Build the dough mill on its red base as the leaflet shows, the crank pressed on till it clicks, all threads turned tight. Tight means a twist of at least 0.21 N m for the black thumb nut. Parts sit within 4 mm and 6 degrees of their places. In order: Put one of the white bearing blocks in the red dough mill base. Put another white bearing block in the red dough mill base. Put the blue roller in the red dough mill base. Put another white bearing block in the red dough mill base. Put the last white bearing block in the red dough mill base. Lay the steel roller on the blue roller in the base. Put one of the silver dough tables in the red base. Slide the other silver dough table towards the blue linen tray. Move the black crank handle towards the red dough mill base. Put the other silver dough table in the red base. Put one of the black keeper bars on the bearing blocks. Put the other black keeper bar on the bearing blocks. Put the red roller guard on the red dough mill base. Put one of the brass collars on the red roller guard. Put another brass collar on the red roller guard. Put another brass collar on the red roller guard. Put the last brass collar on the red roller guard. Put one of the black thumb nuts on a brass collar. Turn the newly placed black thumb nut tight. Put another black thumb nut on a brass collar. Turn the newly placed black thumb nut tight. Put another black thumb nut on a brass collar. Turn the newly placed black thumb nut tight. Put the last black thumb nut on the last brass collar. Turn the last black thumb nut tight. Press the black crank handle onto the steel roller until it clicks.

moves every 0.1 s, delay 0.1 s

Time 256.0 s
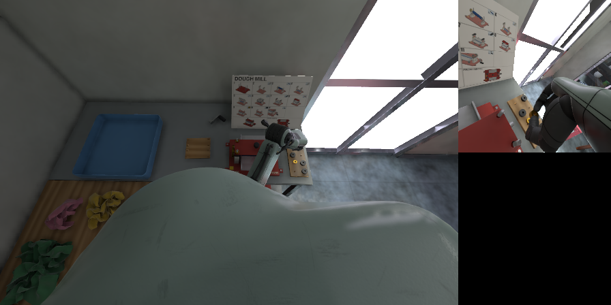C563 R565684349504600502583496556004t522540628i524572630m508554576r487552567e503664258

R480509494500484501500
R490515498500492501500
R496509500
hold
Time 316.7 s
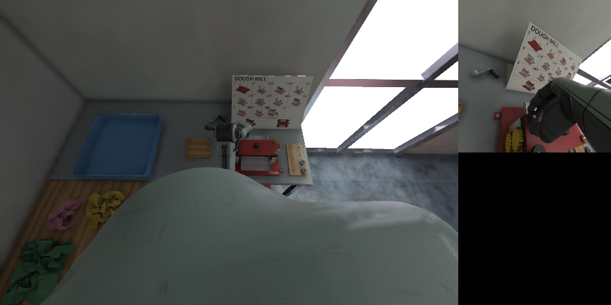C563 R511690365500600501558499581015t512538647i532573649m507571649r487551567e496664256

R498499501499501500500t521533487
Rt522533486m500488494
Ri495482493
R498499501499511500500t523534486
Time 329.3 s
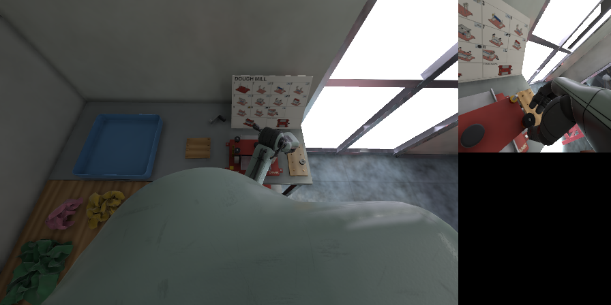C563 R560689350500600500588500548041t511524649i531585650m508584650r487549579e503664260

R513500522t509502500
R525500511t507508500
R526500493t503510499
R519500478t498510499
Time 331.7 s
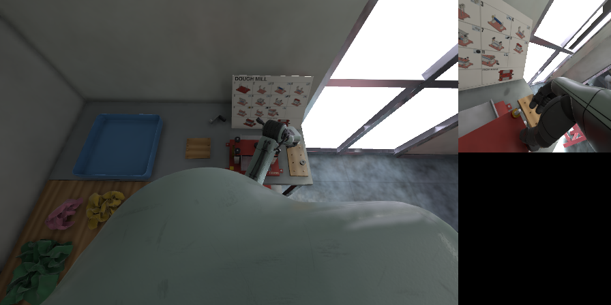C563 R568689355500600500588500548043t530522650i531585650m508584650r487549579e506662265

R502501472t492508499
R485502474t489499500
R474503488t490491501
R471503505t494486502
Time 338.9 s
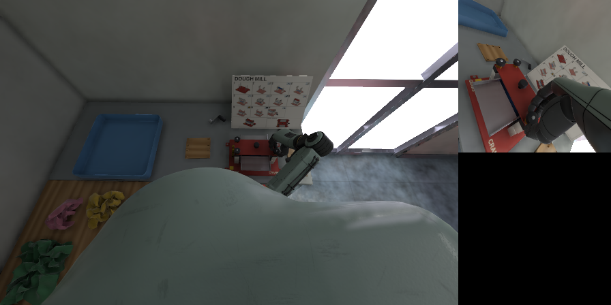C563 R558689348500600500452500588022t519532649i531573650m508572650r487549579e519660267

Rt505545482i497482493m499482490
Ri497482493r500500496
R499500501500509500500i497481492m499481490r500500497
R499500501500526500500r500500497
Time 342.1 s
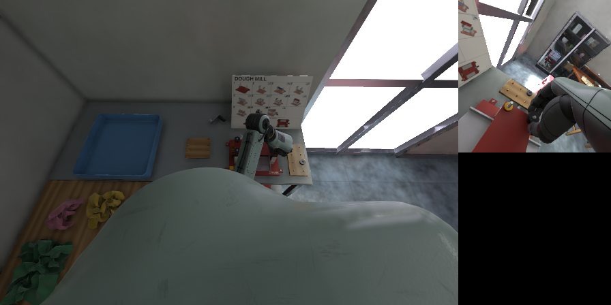C563 R558689348501600500600499491019t513535648i531572649m508575650r487552568e503662269

Rt505509498i499496499m499494498
Rt500499500i500501500m501500500
Rm501500500
Rt501499500i500501500m500500499
Ri500501500m500500499
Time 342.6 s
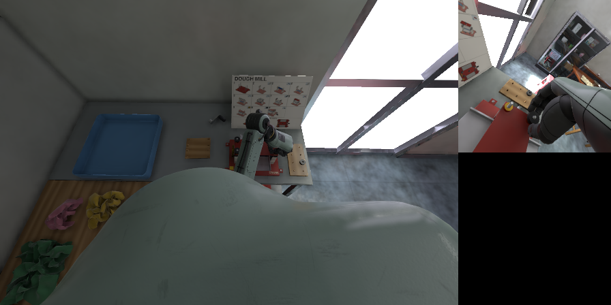C563 R558689348501600500599499490024t512533648i531574650m509578651r487552568e503662270

Rt501497500i500503500m500502500
Rt503494500i500507500m499506500r500499503
Rt505494500i500510500m499508499r500497507
Rt505497500i500507500m499506499r500497508
Ri500503500m500502499r500499507
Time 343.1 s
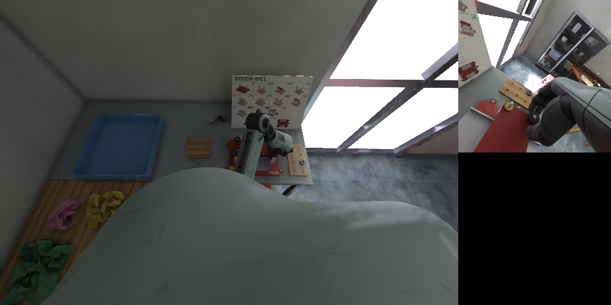C563 R558689348500600500599500489037t516528648i531583650m508585650r487549573e503661270

Rm500499500r500500505
Rt501500500
Rr500500502
R500498500t501501501
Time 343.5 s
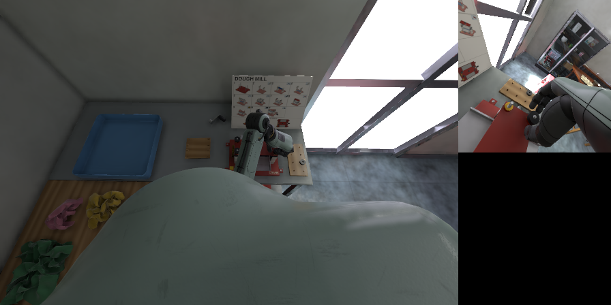C563 R558689348500600500599500489038t518527648i531584650m508585650r487549579e503661270

R501487500
R504477500500497500500
R514478499500490500500
R526488498500482501500
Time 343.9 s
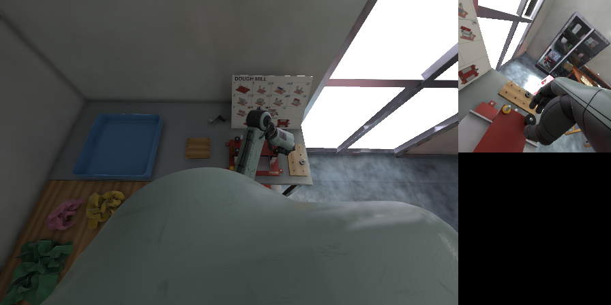C563 R561682348500600500600500496037t519528649i531584650m508584650r487549580e505661271

R537505497500475501500
R544521497500470500500
R544530496500469499500
R541532496501471499500
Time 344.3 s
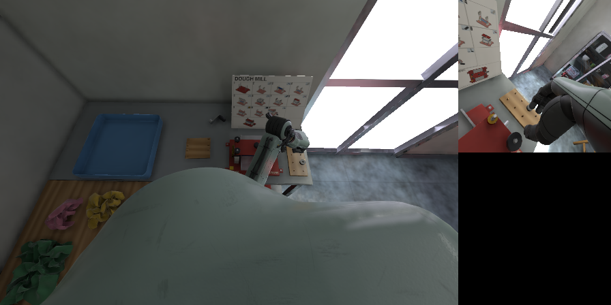C563 R576687347499600499594501533037t519528649i531584650m508584650r487549580e509662265

R538532497502473499500
R536533497502475499500
R535534497501476499500
R530531498501480499500
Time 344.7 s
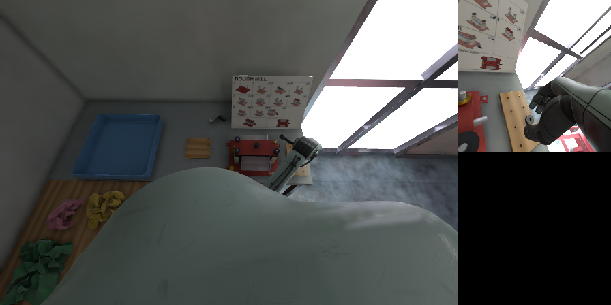C563 R593701346499600499573501568037t519528649i531584650m508584650r487549580e516661264

R521528498501486500500
R512520498501491500500
R505510499501496499500
hold
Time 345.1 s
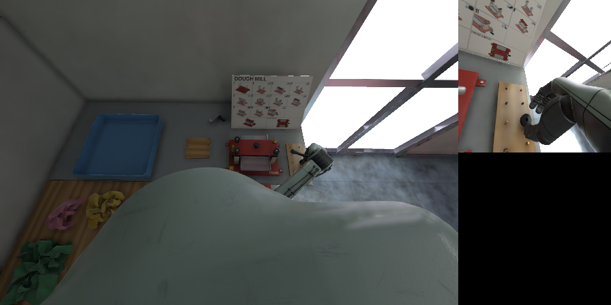C563 R601712345500600500558501581037t519528649i531584650m508584650r487549580e520660265

hold
hold
hold
hold
R500500499
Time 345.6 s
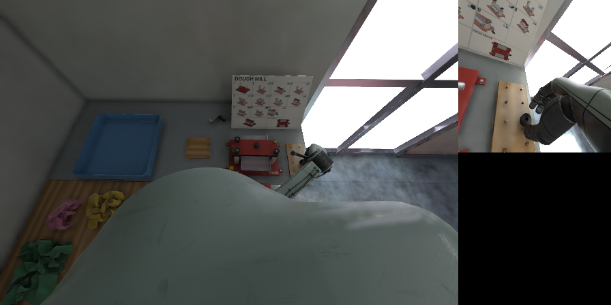C563 R601712345500600500559500581037t519528649i531584650m508584650r487549580e520660265

R501500498
hold
R500500500
hold
hold
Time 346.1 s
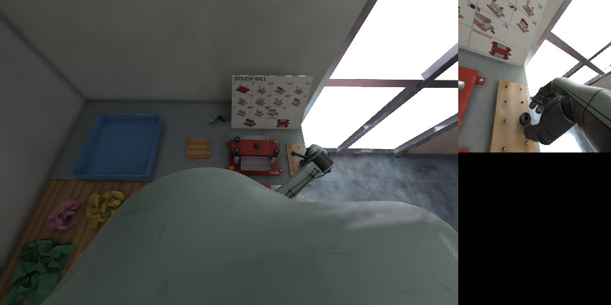C563 R601712345500600500559500581037t519528649i531584650m508584650r487549580e520660264

R498501502
R497503505
R497510505
R499518502
R500516500
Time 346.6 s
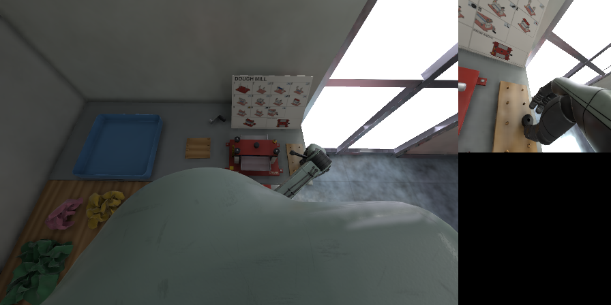C563 R601715346500600500559500581037t519528649i531584650m508584650r487549580e520660265

hold
hold
hold
hold
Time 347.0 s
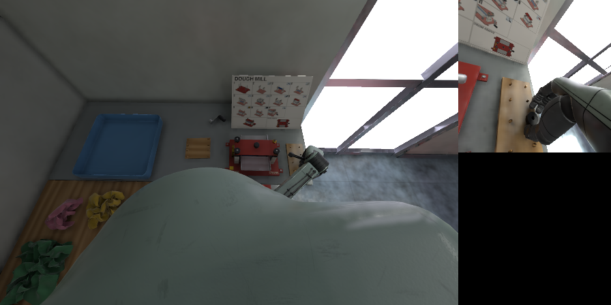C563 R601718346500600500559500581037t519528649i531584650m508584650r487549580e520660265

Rt500503500i500498500m500498500
Rt500506500i500495500m500495500
hold
Rt500505500i500496500m500495500
Rt500500499i500496500m500495500
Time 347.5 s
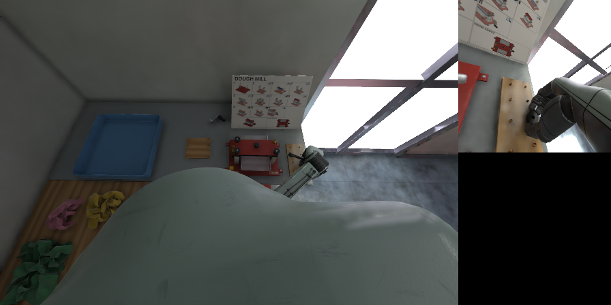C563 R601718346500600500559500581027t519534649i531579650m508579650r487549580e520660265

Ri500496500
Rt500505499i500499500m500500499
Rt501511498i499498499m500499499r500500497
R500497500t501510498i499499499r500500496
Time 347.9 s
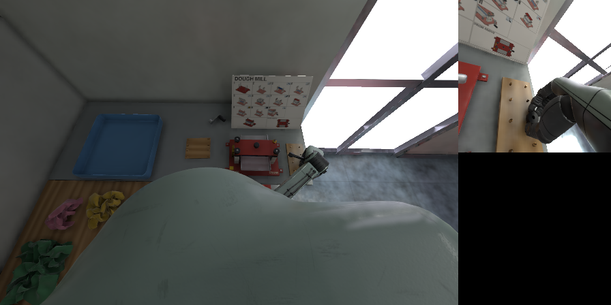C563 R601718346500600500559500581023t519536648i531577650m508577649r487549579e520660265

R499488500t501508498i499497499m500497499
R495477502500496500500t501509497i499495498m500496498r500500497
R484466507500488500500t501510497i499493498m499495498r500500497
R472459512500479500500t501512497m499494498r500500497
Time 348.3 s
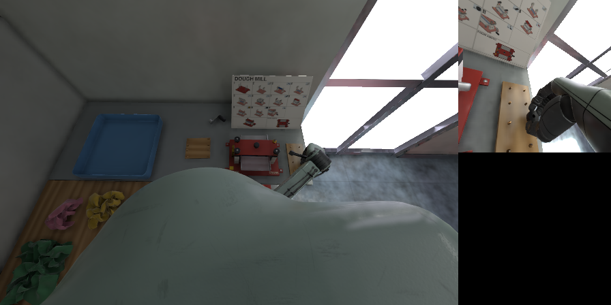C563 R597709348500600500552500586021t520537648i530577649m508577649r487549574e519660265

R461456516500470501500t501514497i499493498m500494498r500501497
R453456520500464501500t501516496i499492498m500493498r500501497
R450459522499461501500r500501497
R449463522499460501500t501516495i499490497m500492497r500501497
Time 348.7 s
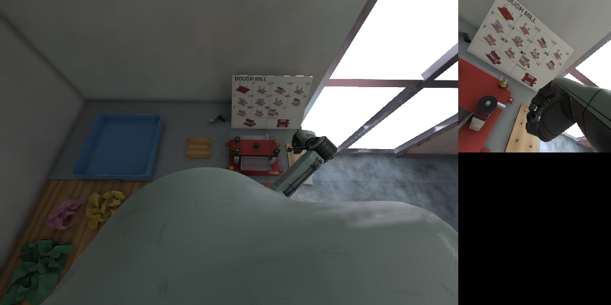C563 R578690356501600500503500600020t520538648i530578649m508577649r487550570e522659270

R451469520500462502500
R457479517500467502500
R471494512500477502500i499491498r500501499
R483505508500487502500
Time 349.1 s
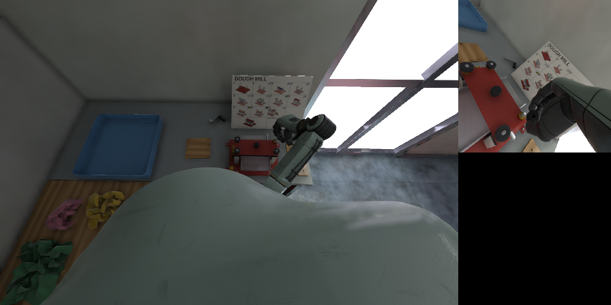C563 R560681363501600500455500589020t520538648i531577649m508577649r487551568e525655278

R493505504500494501500
hold
R500500499
hold
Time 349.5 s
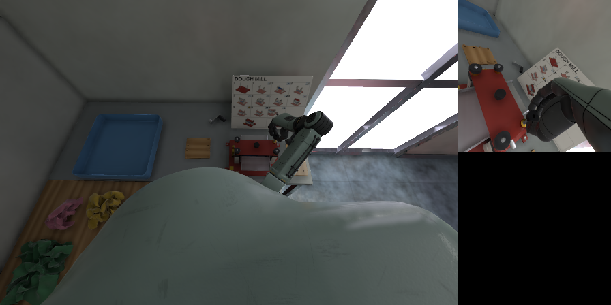C563 R558682364500600500452500588020t520538648i531577650m508577649r487551568e525655279

hold
R501501498501500502500
R502503497501500503500
R501507497501500502500
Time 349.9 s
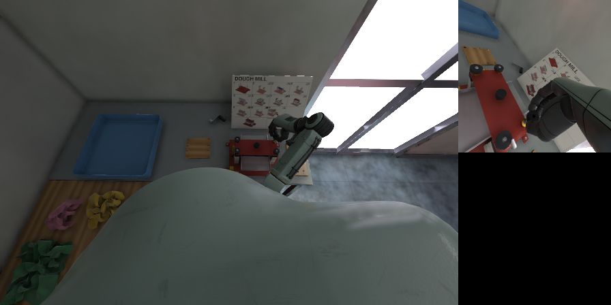C563 R559683363498600501452498588020t520538648i531577650m508577649r487551568e525655278

R500512499
R500512500
R500509500
R500505500
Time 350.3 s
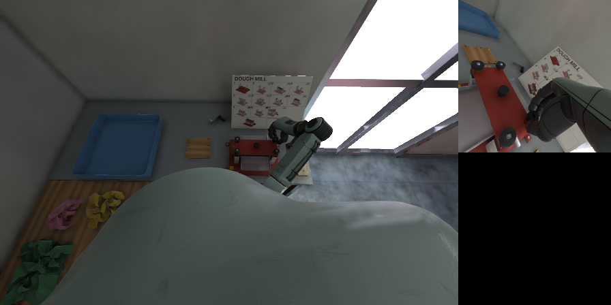C563 R559688363497600502452497588020t520538648i531577650m508577649r487551568e524656277

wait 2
Rt500508498i499496499m500496499
Rt501500500i500500501m500499500
Rt500499500i500501500m500501500
hold
Rt500499500i500501500m500501500
Ri500501500m500501500
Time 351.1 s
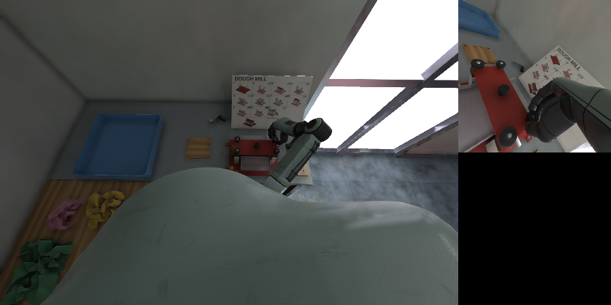C563 R559688363497600502452497588024t520535648i531579650m508578649r487551568e524656277

Rt500495500i500505500m500505500r500500501
Rt500493500i500506500m500508500r500498505
Ri500504500m500506500r500499506
Rm500502500r500499506
R499500501i499500500r500499506
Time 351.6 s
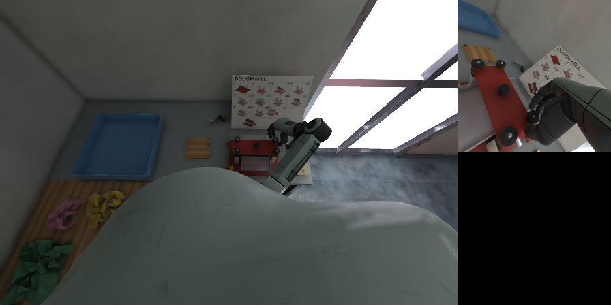C563 R559688363497600502452497588037t519528648i531584650m508585649r487550574e524656277

R499500502499500500500r500499505
R498500504499500499500m500499501r500499504
R497501506499500498500
R490501506499500498500
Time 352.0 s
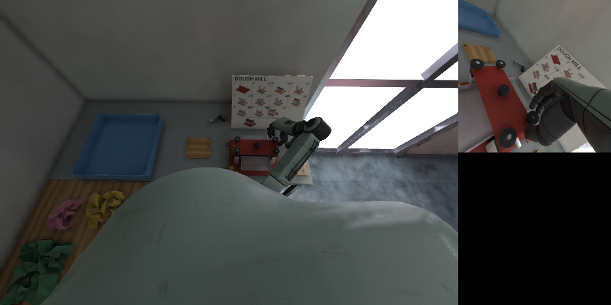C563 R558688364498600501452499588037t519528648i530584650m508585650r487549579e524655278

R480500504
R477500509t501503500
R483501520t502507500
R497501526t500509500
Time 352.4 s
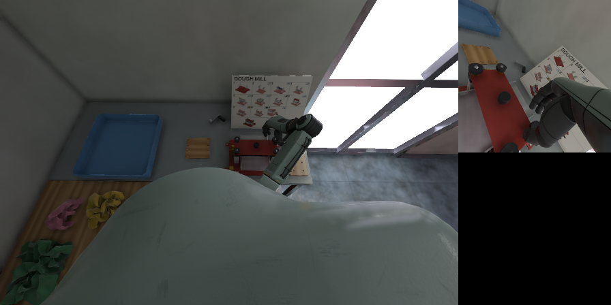C563 R551688368500600500452500588043t521522649i530584650m508584650r487548579e521656280

R515500524t497509499
R527500511t493505499
R528501492t492499500
R517501477t495495500
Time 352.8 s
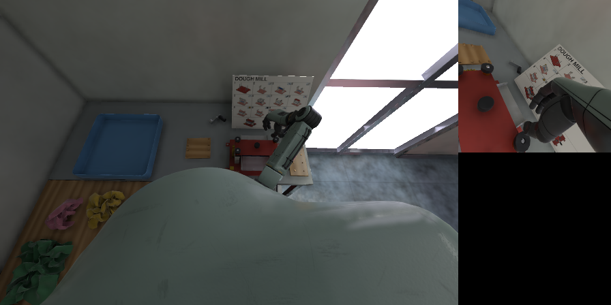C563 R558689373500600499452500588028t519537648i530584650m508584650r487548580e526652283

R500500472t498492501
R484500478t501492501
R474501491t505495501
R475502506t507500501
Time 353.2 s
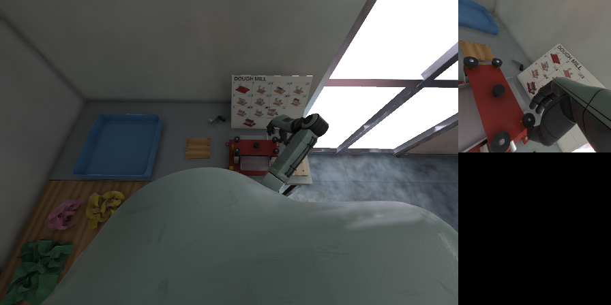C563 R554688366500600500452500588043t513522649i530584650m508584650r487548580e522656278

R483501521t508506500
R496501527t504510499
R514501524t499512498
R526500511t494508499
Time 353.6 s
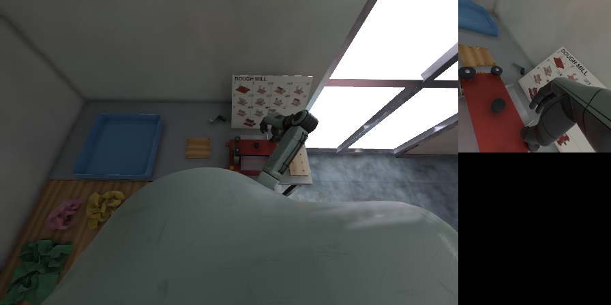C563 R551689373500600499452501588038t527527649i530584650m508584650r487548580e524654283

R528500492t492502500
R517501477t493496501
R501501471t496491502
R485501477t500489502
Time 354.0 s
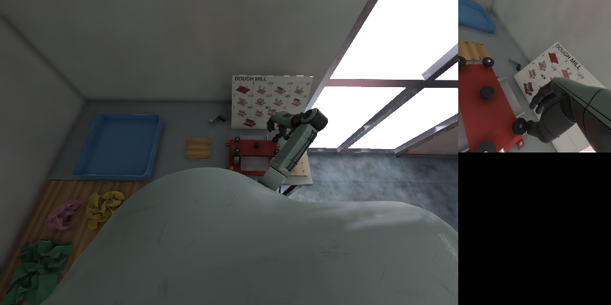C563 R559689368500600500452500588031t513534647i530584650m508584650r487548580e524654280

R474502490t506491502
R474502506t508498501
R482501521t508504500
R497501526t504509499
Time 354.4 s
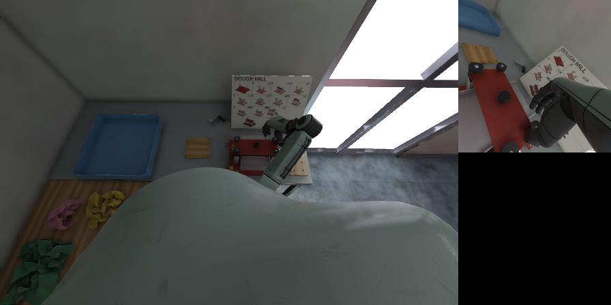C563 R551689368500600500452500588047t520518650i530584650m508584650r487548580e521656280

R515501523t499511498
R526500511t494509498
R528500492t491502499
R518501478t491495501
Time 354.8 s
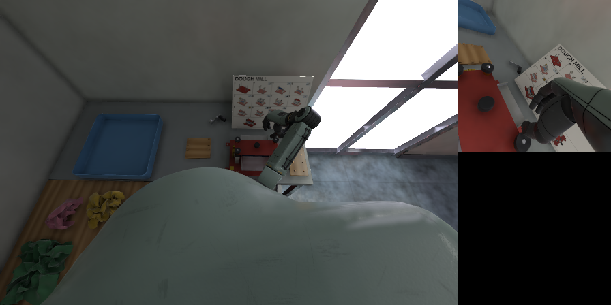C563 R557689374500600500452500588028t524537647i530584650m508584650r487548580e526652283

R501502471t495490502
R485501476t499488503
R474501489t505491502
R474501506t507497501
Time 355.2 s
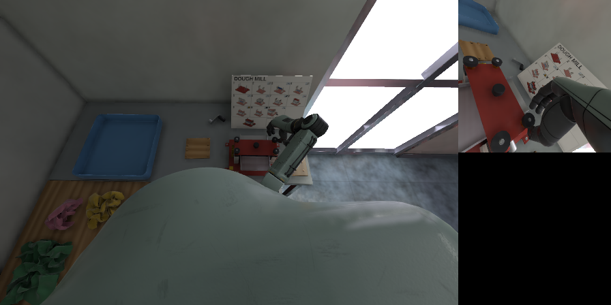C563 R554689366500600500452500588043t513522649i530584650m508584650r487548580e521656278

R482502521t507503500
R497501527t505508500
R515501524t500511499
R526500511t494511499
